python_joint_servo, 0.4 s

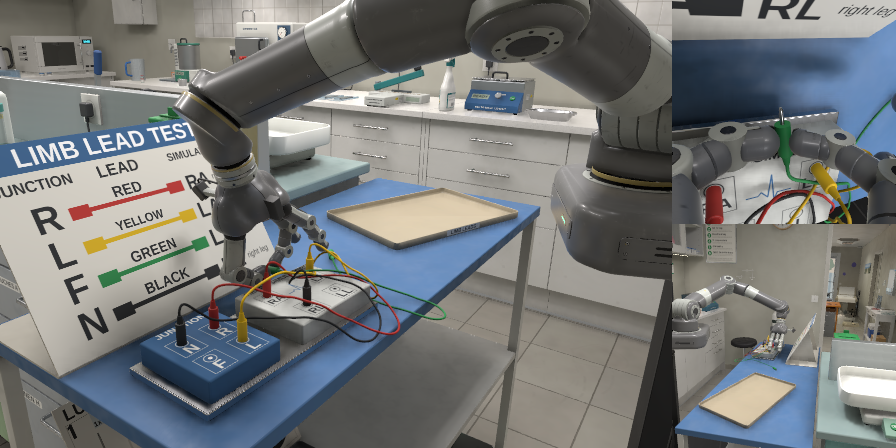R joints -61 69 -68 93 24 82 74, 585 103 50, -13 -31 -94, -37 -86 34, 6, tips 0 -16 157, 30 94 176, 0 14 159, -30 94 176. Torso joints 791. Base. Camera 299 857 409, 22 -92 -33, -97 -24 1
arm.servo_j([-1.073, 1.202, -1.188, 1.630, 0.413, 1.436, 1.290])
arm.gripper.move(0.006)
arm.move_thumb(0.000, -0.016, 0.157)
arm.move_index(0.030, 0.094, 0.176)
arm.move_middle(0.000, 0.014, 0.159)
arm.move_ring(-0.030, 0.094, 0.176)
torso.move(0.791)
base.move(0.000, 0.000, 0.000)

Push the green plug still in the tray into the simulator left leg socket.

arm.servo_j([-1.070, 1.221, -1.171, 1.650, 0.452, 1.395, 1.290])
arm.gripper.move(0.000)
arm.move_thumb(0.000, -0.012, 0.155)
arm.move_middle(0.000, 0.009, 0.157)
